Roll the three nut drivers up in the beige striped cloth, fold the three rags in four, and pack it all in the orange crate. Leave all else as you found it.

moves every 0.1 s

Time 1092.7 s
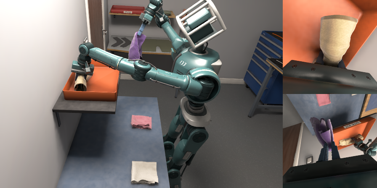C535 R505607561458589480504480402011e548601630 L426658490474597499405474481026e509618463

L500499500
hold
hold
hold
hold
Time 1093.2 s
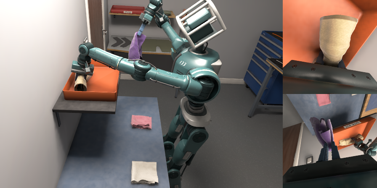C535 R505607561458589480504480402011e548601630 L426658490474597499405475481026e509618464

hold
L501499500500500500510
L501499500500500500508
L501499500
L501500500500500500508
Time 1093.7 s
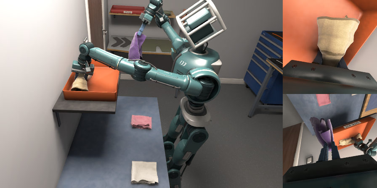C535 R505607561458589480504480402011e548601630 L427658491474597499405474481035e509618463

L501499500
L501499500500500500510
L501499500
L501499500500500500507
L501499500
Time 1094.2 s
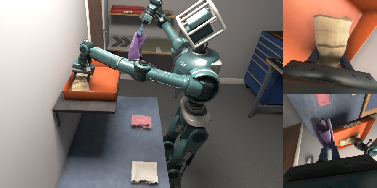C535 R505607561458589480504480402011e548601630 L427657491474597499405474482057e509617461

L501499500
hold
L501499500
L502493500
L504486500
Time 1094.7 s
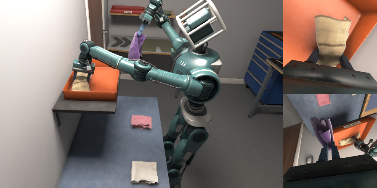C535 R505607561458589480504480402011e548601630 L428655491474597499405475482057e509617460

L505482500
L505482500
L504483500
L504483500
L505483501
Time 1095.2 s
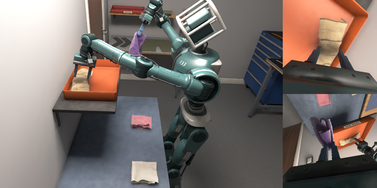C535 R505607561458589480504480402011e548601630 L431645490474597499405474482057e511612460

L505482501
L505483500
L505483499500501500500
L509482497498506501500
L514481493496512502497
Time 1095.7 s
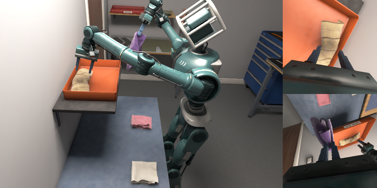C535 R505607561458589480504480402011e548601630 L435635490473596499404473489057e512607458

L518483490495515503500
L520486489495515503500
L520487489495515503500
L521489489494515502500
L522490488494515502500
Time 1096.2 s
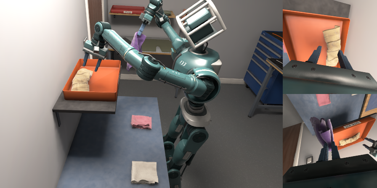C535 R505607561458589480504480402011e548601630 L446627483466594497408467520054e516602438

L522492487495514502496
L522493486495514503500
L521493487494515503495
L522494487494515502500
L522494487495515502500
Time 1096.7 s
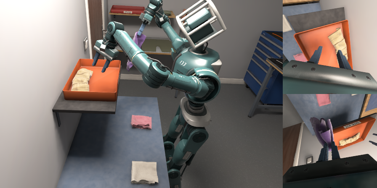C535 R505607561458589480504480402011e548601630 L458623476459591498420465548049e522601422

L522495487495515502500
L522496486495514502500
L523497487494514503497
L523497487494515503496
L522498487495515502500
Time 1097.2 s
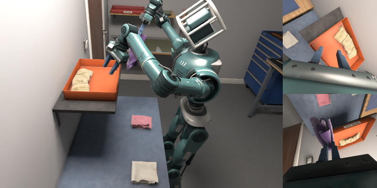C535 R505607561458589480504480402011e548601630 L471621468454589501439467572045e531602409

L522499487495514502500
L523500487494514503500
L523500487494515503500
L523500487495515502497
L523501487495515502500
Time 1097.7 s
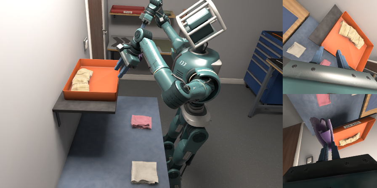C535 R505607561458589480504480402011e548601630 L484621460449586506465473589042e540606398

L523503487494515502500
L523504488494514503500
L523505488495514503500
L521505489495514502500
L513504493497509501497
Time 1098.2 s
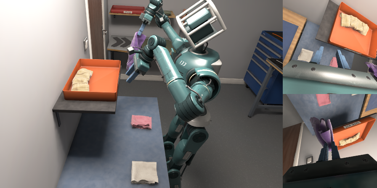C535 R505607561458589480504480402011e548601630 L496624454447584511491481598042e552613388

hold
hold
hold
hold
hold
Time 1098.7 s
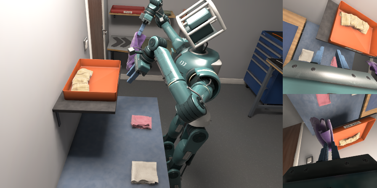C535 R505607561458589480504480402011e548601630 L496624454447584512492481598039e553613387

hold
hold
hold
hold
hold
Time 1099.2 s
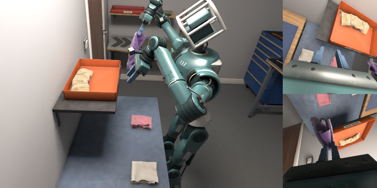C535 R505607561458589480504480402011e548601630 L496624454447584512492481598039e553613387

hold
hold
hold
hold
hold
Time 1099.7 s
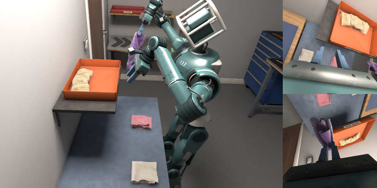C535 R505607561458589480504480402011e548601630 L496624454447584512492481598039e553613387

hold
hold
hold
R501518508502499496500 L504507491501494497500
R503537517503499491500 L508514482501489495500
R504543520503499489500 L509518480502488495500
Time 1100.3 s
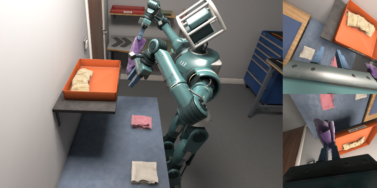C535 R506617565466592482504482402011e549605633 L498628449450586507481481596039e555615386

R504543519504498489500 L508519481502487494500e515506492
R504542517504498490500 L508521483502487494500e512506494
R504543517504499490500 L507522484502488494500
R505543516504499490500 L506523485502488494500
R505543515504498490500 L506523486502488494500
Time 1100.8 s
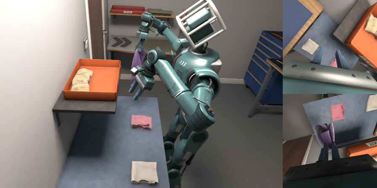C535 R509641575486598488504489401011e553616639 L502640440459591500456480588039e562620382

R504543514503499492500e510514507 L506524487502487494500
R503543512502499494500e512512507 L506525489502487495500
R502543511 L506525490501488495500
R501544510 L505525490502488494500
R501544509 L504525490502487494500
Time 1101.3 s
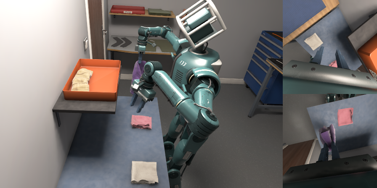C535 R510664581493599491505491401011e560625643 L505652434469595495436483575039e565624380

R501544508 L504525491502487494500
R500544507 L504526493502488494500
R499544505 L503526493502488495500
R498544503 L503526493502488495500
R495542502 L503526493502488494500
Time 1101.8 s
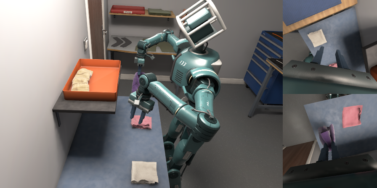C535 R510691584494599491505491401011e564632645 L507668429482598493417489555039e567628380

R488535500501501502500 L503526494502488494500
R481526499501501503500 L503526495502487495500
R477521499501500503500e482501495 L503526495501487495500
R477521499501500503500 L502526496502488494500
R477521499501500504500 L502526497502488494500
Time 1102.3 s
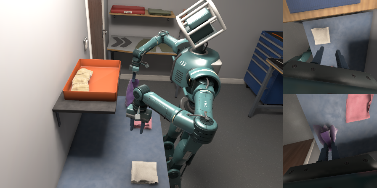C535 R499705584489599493505493400011e556634642 L508683427496600494406498533039e566631380

R478522498501500503500 L502527497502488495500
R477521498501500503500 L502527497502488495500e496502502
R477521499501500504500 L501526496502488495500e495502502
R477522499501500504500 L501526497502488495500e494504502
R477521499501501503500 L502526498502488494500e493504502
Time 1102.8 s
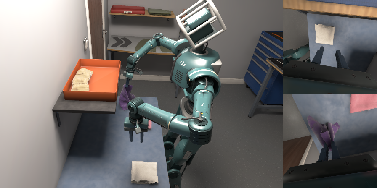C535 R487718583483598495505495400011e546638637 L509698425507600498401507510039e564633380

R476520499501501503500 L501526498502489495500
R476521499500500503500 L500526498501491496500
R477521499500500504500 L499526498
R477521499501500504500 L499526498500499500500
R477521498501500503500 L499526499
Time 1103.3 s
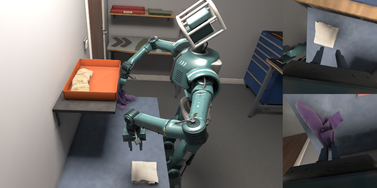C535 R475729582477597496505497400011e537643631 L508711424512599500401512499039e560636382

R476520498501500503500 L498526499
R476520499501500504500 L498526499
R476520499501500504500 L498526499
R477520499501500503500 L498526499
R476520499501500503500 L498526499
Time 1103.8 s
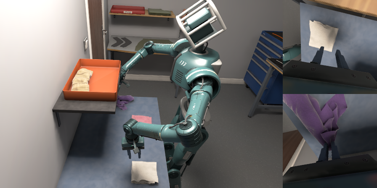C535 R460741582472596498505499400011e529650622 L507727424512599500401512499039e556640384

R476520499501501503500 L498526499
R476520499501501504500 L498526499e490506505
R476520498501500504500 L497526500
R478519499501500503500 L497524500
R486511499 L499515500
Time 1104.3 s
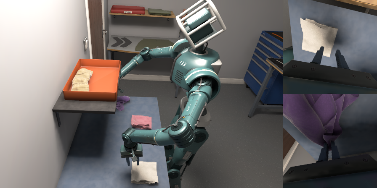C535 R448752581466594500504501400011e523659610 L506741424512599500401512499039e550645387

hold
hold
hold
hold
R500500500500500500524
hold
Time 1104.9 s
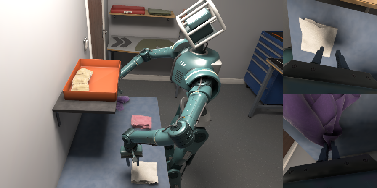C535 R447752581466594500504501400014e522660609 L506741424512599500401512499039e550645387

hold
hold
hold
hold
R500498500
